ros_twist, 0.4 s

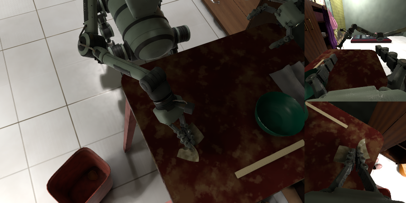R 833 -155 705, 65 26 -72, 37 -93 -1, 2. L 614 205 840, 13 -99 -7, -98 -14 16, 116. Camera 1017 -394 1489, -41 21 -89, 40 92 4

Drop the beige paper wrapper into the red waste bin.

right_twist: {linear: {x: -0.041, y: -0.234, z: -0.006}, angular: {x: -0.01, y: 0.01, z: -0.20}}
right_gripper: {position: 0.004}
left_twist: {linear: {x: 0.000, y: 0.000, z: 0.000}, angular: {x: 0.00, y: 0.00, z: 0.00}}
left_gripper: {position: 0.116}
